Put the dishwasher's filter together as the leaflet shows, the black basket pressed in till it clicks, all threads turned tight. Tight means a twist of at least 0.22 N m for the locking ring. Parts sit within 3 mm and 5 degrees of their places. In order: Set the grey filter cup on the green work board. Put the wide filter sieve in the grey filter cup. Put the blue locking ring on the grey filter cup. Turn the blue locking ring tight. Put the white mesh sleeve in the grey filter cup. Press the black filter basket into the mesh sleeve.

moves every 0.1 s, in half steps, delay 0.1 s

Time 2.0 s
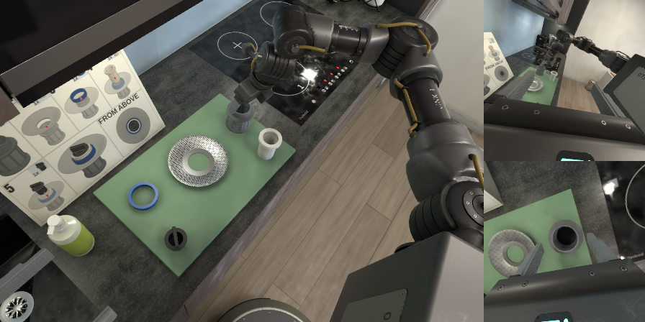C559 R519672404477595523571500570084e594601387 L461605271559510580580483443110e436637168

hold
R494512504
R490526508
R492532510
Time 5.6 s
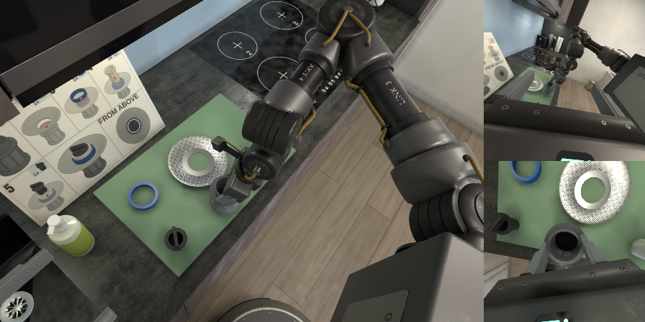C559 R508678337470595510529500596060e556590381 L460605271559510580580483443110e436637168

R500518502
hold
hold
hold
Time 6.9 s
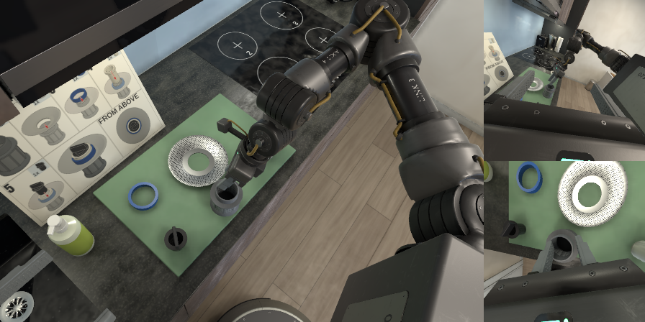C559 R507673344463593496533518593036e577592386 L460605270559510580580483443110e436637168

R483522590446516524500
R489524580446514522500
R496526576444514522500
R504530574442512520500
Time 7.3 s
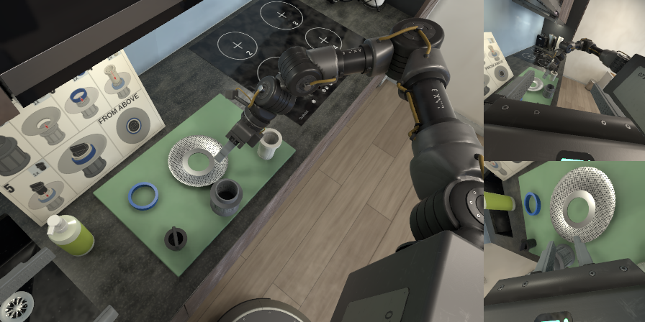C559 R504678362448579467537555575036e600602386 L461605271559510580580483443110e436637168

R508532574442510518500
R508530570446508514500
R508528560450506512500
R510528542466504508500
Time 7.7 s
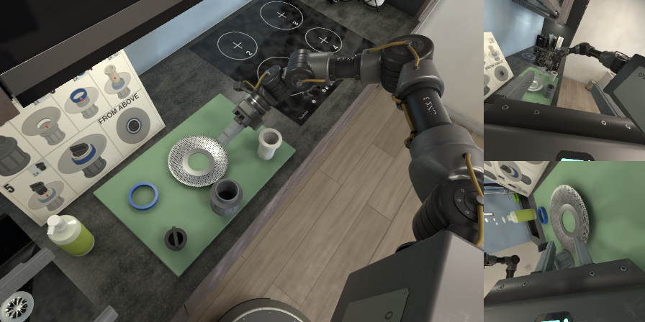C559 R505684377437554445533584544036e600611386 L461605271559510580580483443110e436637168

R512532526480502506500
R508520512
hold
hold
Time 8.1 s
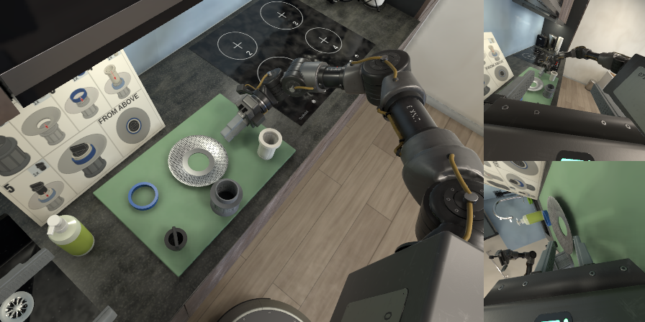C559 R507689384434540437529591528036e595620384 L461605271559510580580483443110e436637168

hold
hold
hold
R490510492
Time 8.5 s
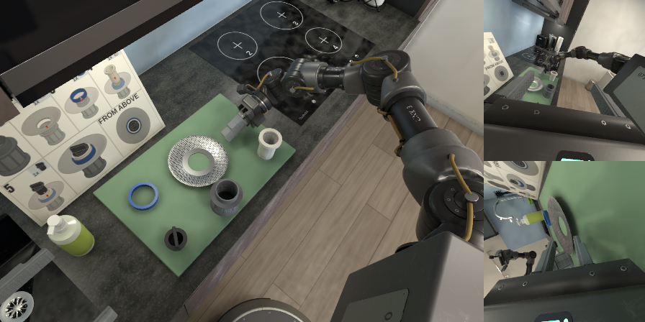C559 R507689384433541437529591528036e595620384 L461605271559510580580483443110e436637168

R482518484
R478518480
R480510482
R482504482
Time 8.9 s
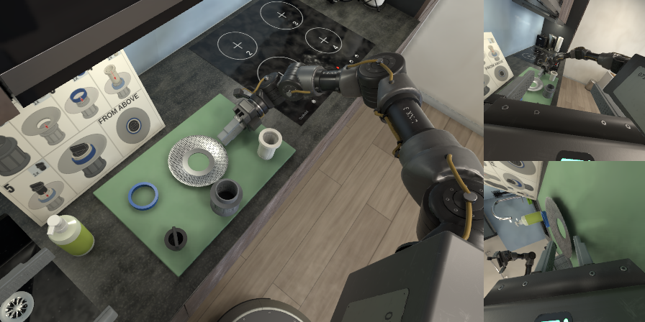C559 R505692381433541437529591528036e593622384 L461605271559510580580483443110e436637168

R486500484
R490500490
R494500496500500500465
hold
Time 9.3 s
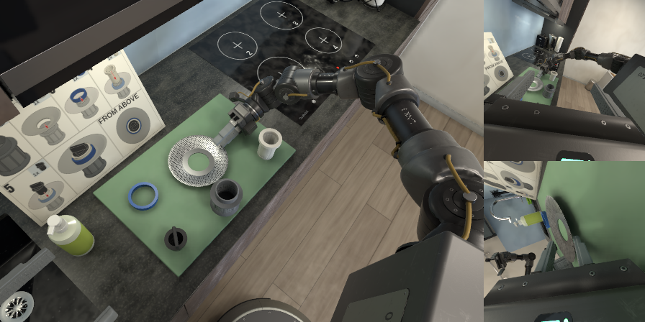C559 R502692378433541437529591528036e592622384 L461605271559510580580483443110e436637168

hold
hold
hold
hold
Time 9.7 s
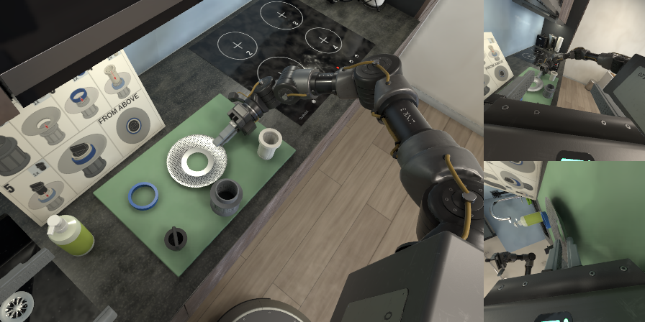C559 R501692378433541437530591528004e592622384 L461605271559510580580483443110e436637168

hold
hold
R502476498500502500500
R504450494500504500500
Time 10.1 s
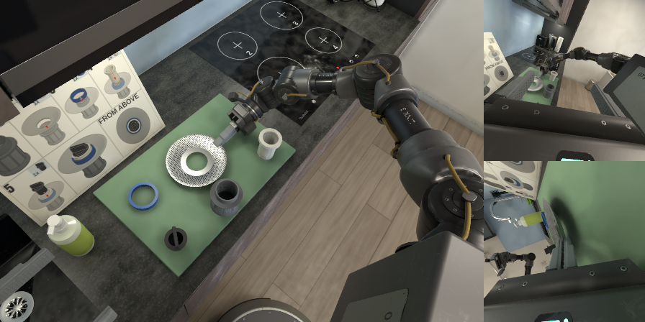C559 R501692378434541438530591528002e592622384 L461605271559510580580483443110e436637168

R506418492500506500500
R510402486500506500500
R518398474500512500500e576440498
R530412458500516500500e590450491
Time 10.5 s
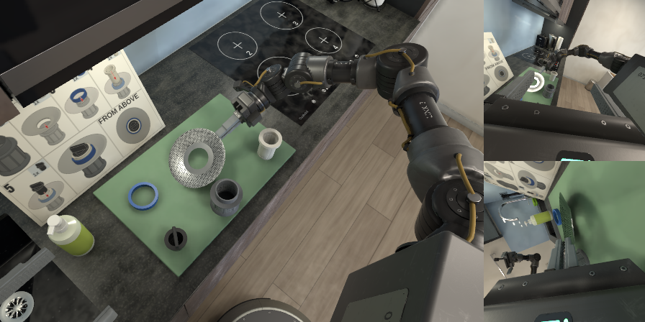C559 R503675376431541441531591527002e601614385 L461605271559510580580483443110e436637168

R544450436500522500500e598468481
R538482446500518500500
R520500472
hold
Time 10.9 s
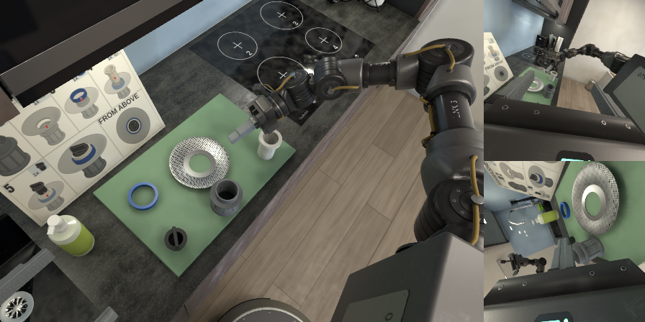C559 R510666366424542451535591523000e619607382 L461605271559510580580483443110e436637168

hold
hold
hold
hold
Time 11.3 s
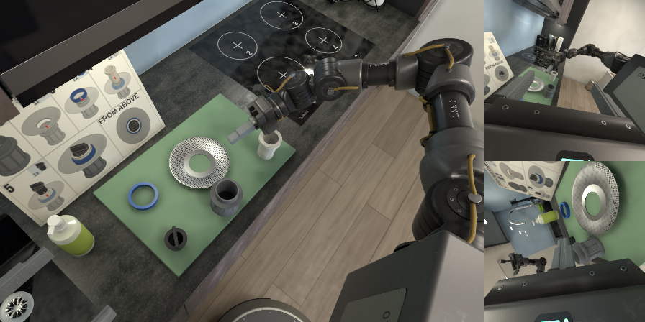C559 R510667366424542450535591523000e619607382 L460605271559510580580483443110e436637168

R498508520500494500536
R492522542500488500500
R494544564500482500500
R500562574498478500500
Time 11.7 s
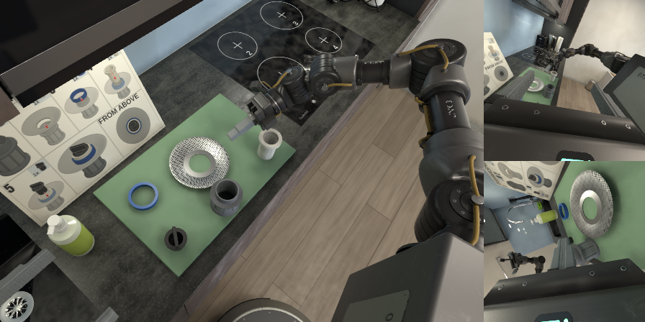C559 R509669371427542446533591525006e616608383 L461605271559510580580483443110e436637168

R506574566498480500500
R504578548500484502500
R498566518500490500500
R490548498
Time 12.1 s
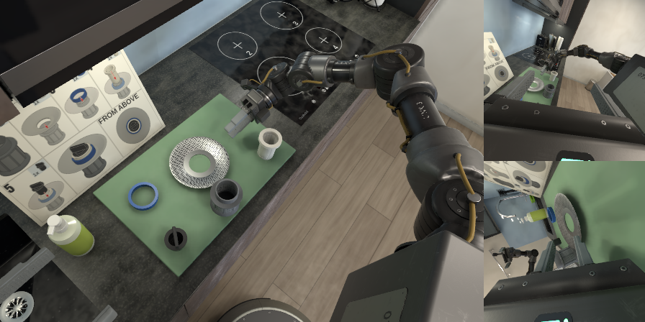C559 R510684384434540437529591528036e600615385 L461605271559510580580483443110e436637168

R492526492
hold
R500500500
hold
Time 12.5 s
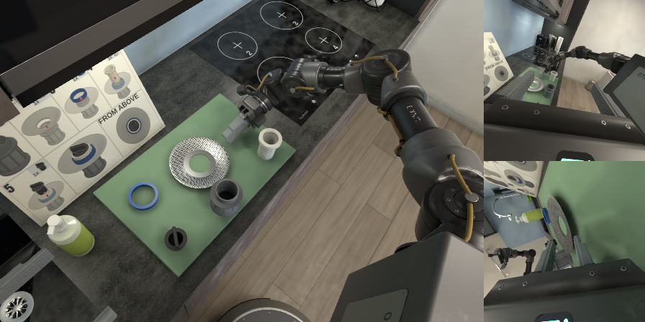C559 R508689383435541436529591528036e595619384 L461605271559510580580483443110e436637168

hold
R490510492
R480518484
R476516480
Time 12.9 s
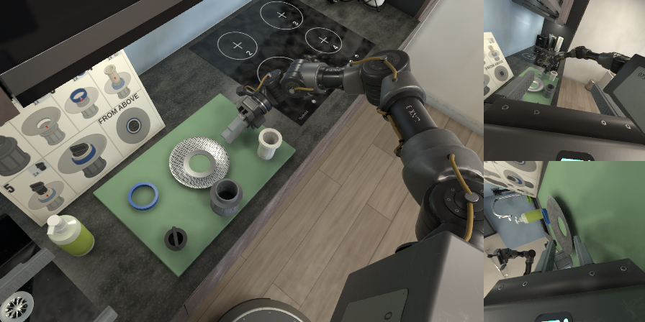C559 R506691381435541436529591528036e594621384 L461605271559510580580483443110e436637168

R480508484
R482502484
R486500484
R490500490
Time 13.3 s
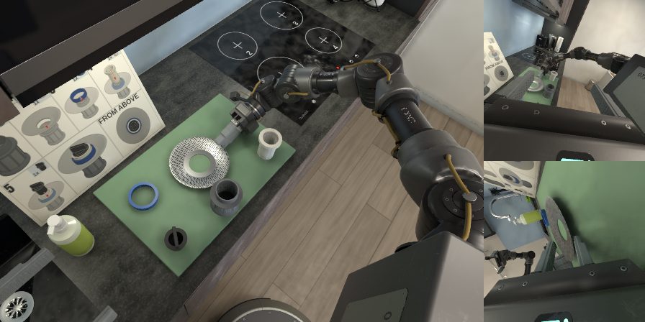C559 R503692378435541436529591528036e592622384 L461605271559510580580483443110e436637168

hold
hold
R502500500500500500464
hold
hold
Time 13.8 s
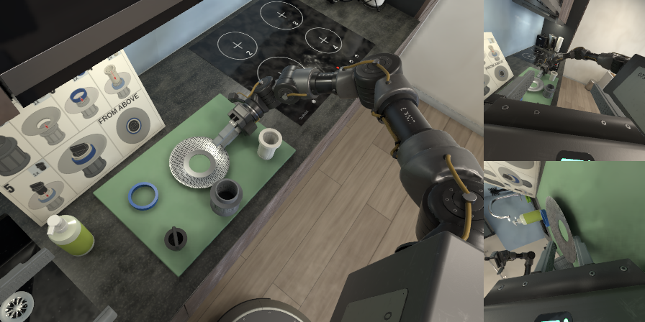C559 R502692377435541436529591528036e592622384 L461605271559510580580483443110e436637168

hold
hold
hold
hold
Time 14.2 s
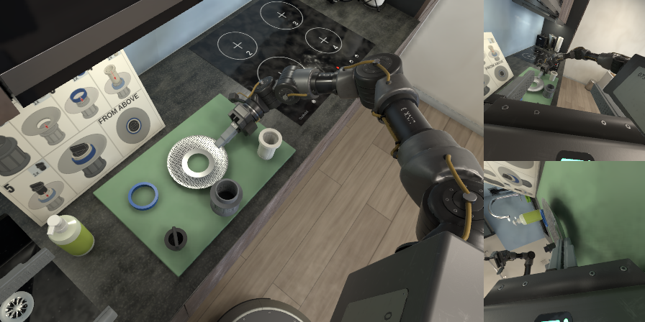C559 R502692377435541436529591528002e592622384 L461605271559510580580483443110e436637168

hold
R500476500
R498448502500502502500
R498418504500506500500
R500402498500508500500
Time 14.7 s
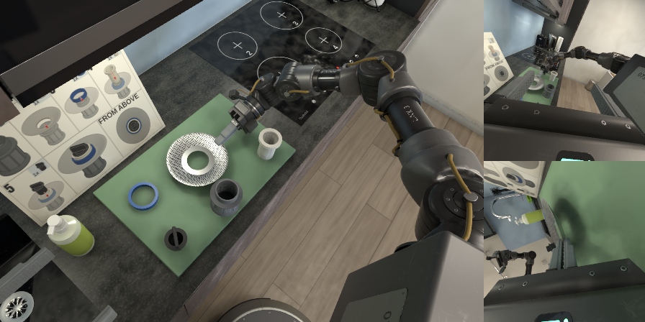C559 R502687378434541437529591528002e594619385 L460605271559510580580483443110e436637168

R514400480500514500500
R530420456500520500500
R546456434500526502500
R559492418500526504500
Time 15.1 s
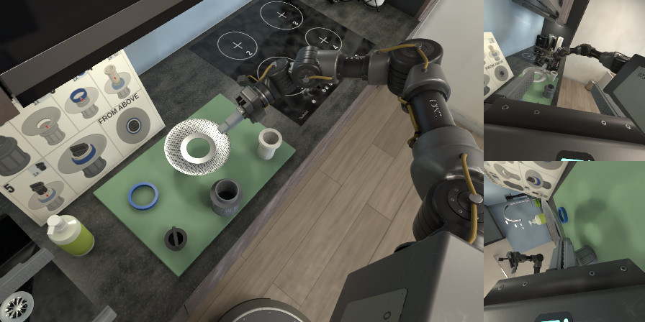C559 R504669374428542444533591526002e609610384 L460605271559510580580483443110e436637168

R563510412498526504500
R561516412496526504500
R559518412496526506500
R557516418496524508500
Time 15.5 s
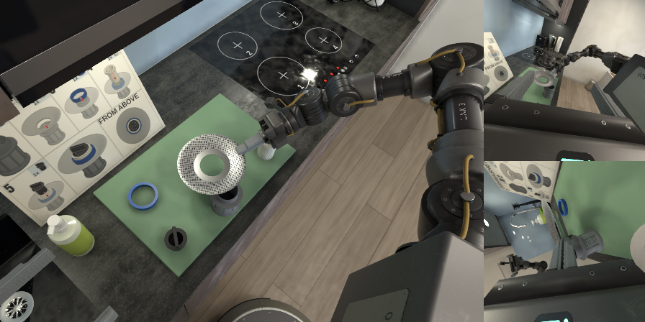C559 R516669357418540459536591519002e627606379 L461605271559510580580483443110e436637168

R544510438496518506500
R532508456496512504500
R516504478498506502500
hold
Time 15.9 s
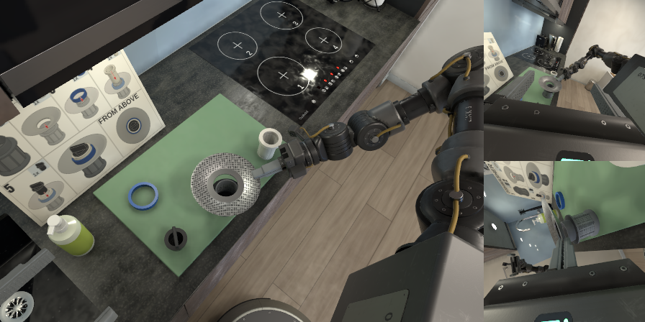C559 R526672344412536470534593512002e634605376 L461605271559510580580483443110e436637168

hold
hold
hold
R500510498
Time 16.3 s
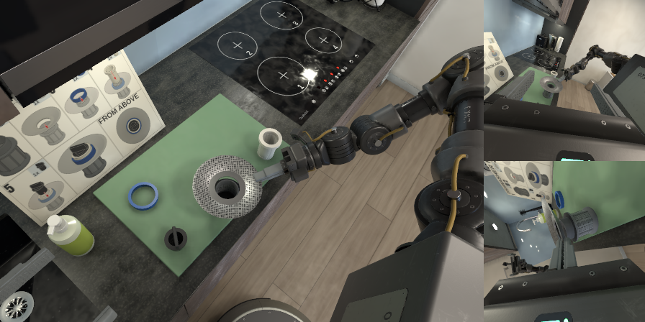C559 R526672343411536471534593511002e634605376 L461605271559510580580483443110e436637168

R500522498
R500528498
R502528500
R500524498
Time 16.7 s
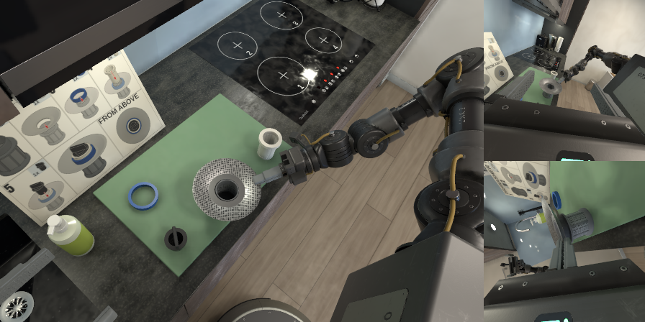C559 R526676342411536471534593511002e632607376 L461605271559510580580483443110e436637168

R500520500500500500520
hold
hold
hold
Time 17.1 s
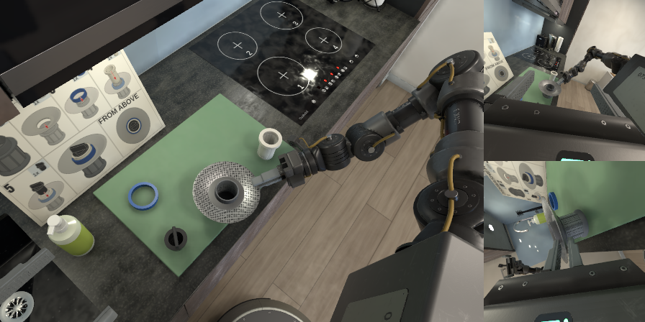C559 R526680342411536471534593511021e630609377 L461605271559510580580483443110e436637168

hold
hold
R522492506 L510514514500498502490
R538484514502498500540 L520530530498496502500
R528484522514496496540 L532548548496494504500
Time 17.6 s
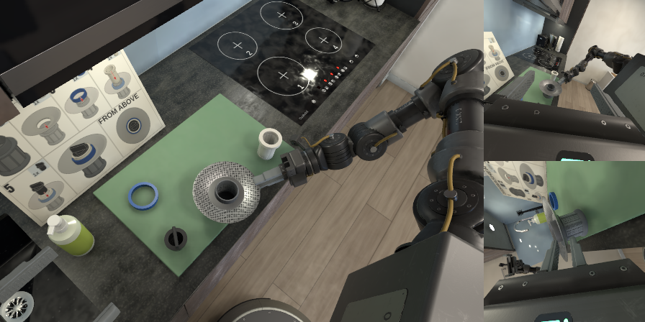C559 R529679343411536471534593511022e631608376 L462607273558510581581483444102e436638168

R498488528526490490540 L540560560496492506500
R458498530538484484540 L542570568496490506500
R426506532548478480540 L540572570496488504500
R406510531554472476536e420524537 L542574570496488504500
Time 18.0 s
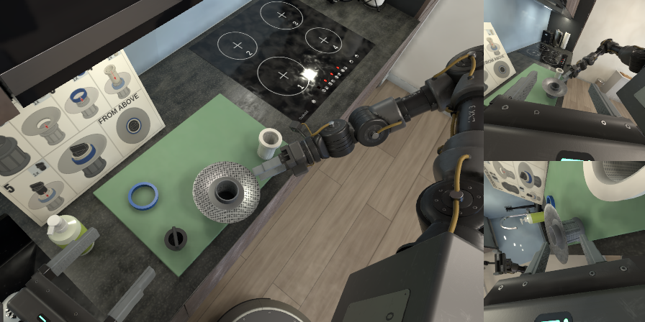C559 R526677349417548472539586533066e634604375 L470619285553514584585485449100e439645176

R404510531554468474500 L544574570496488506500
R404506525554464474500 L546574566494488506500
R406508513552460472500 L550576562494486508500
R406506501548458470500 L550578554496484508500
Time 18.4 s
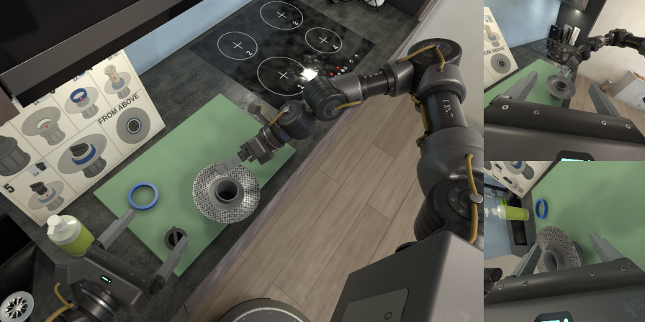C559 R506679354433571477539559571095e614608383 L479635299546519587589486456100e445654187

R404504491546456470500 L554582548496482508500
R404502479542454470500 L556584540496478508500
R406502469540452468500e300458475 L558584534498478508500
R406500459536450466500 L560584526498476510500
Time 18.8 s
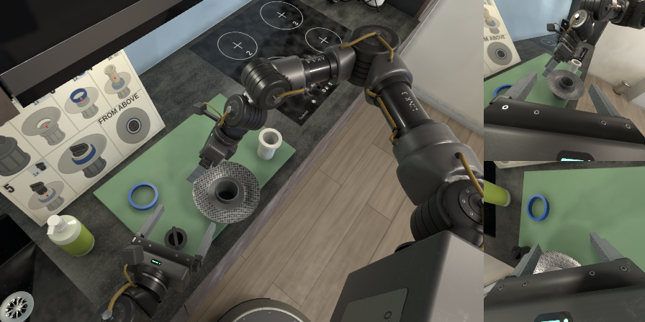C559 R484680352459590486517523596095e568604385 L492654310531524592595491470100e461670194

R406500453532448466500 L562584520498474510500e626586497
R406500449528446464500 L562586516500474510500e650586487
R410502451524448464500e321454381 L560588514500476508500e662576477
R420516457518454466500e345464369 L546590512500480506500e642554475
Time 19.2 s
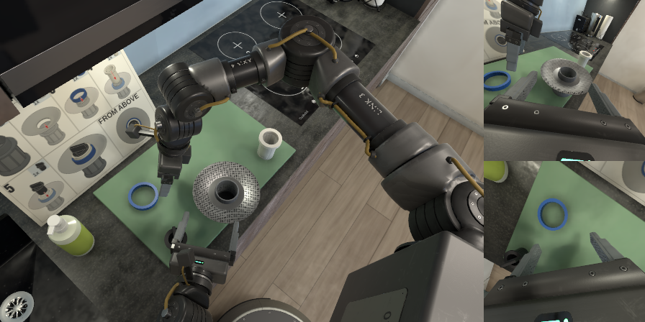C559 R467680344483598494487504599095e539597373 L502669314515526595599497485100e481683194

R434534466514462472500 L532588512500486504500e610534475
R460546480508476484500 L516574510502492504500
R484546492502490494500 L506552506
R498532502 L502528504
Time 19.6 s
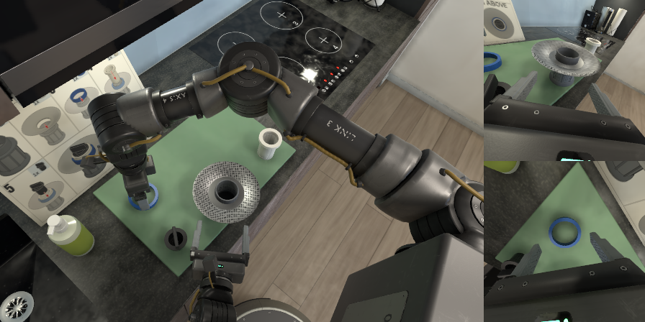C559 R456686338500600500465500594095e513594349 L508684316507525596600500493100e503691189

hold
hold
hold
hold
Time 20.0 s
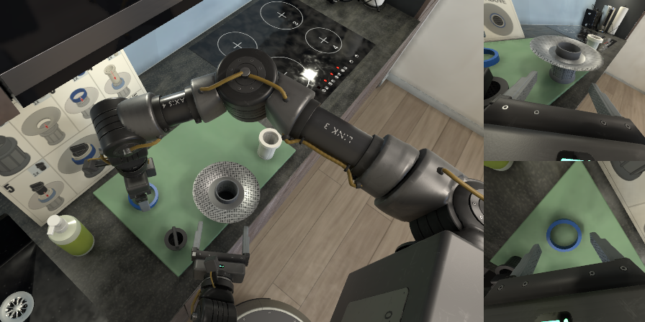C559 R456689338500600500465500594095e512597347 L509687317507526596600500493100e505691188

hold
R502500500 L502506524
R502502500 L504512548e492494542
R502514500 L506516568e474486562
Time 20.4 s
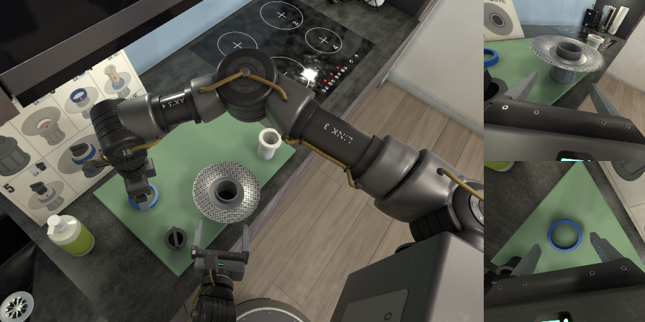C559 R456689338500600500465500594095e512597348 L509688319506526596600500493100e505691190

R500526502 L506520574e460480568
R500532500 L504518566e460478560
R500530500 L504514550e466480550
R500526498 L504510536e470482538
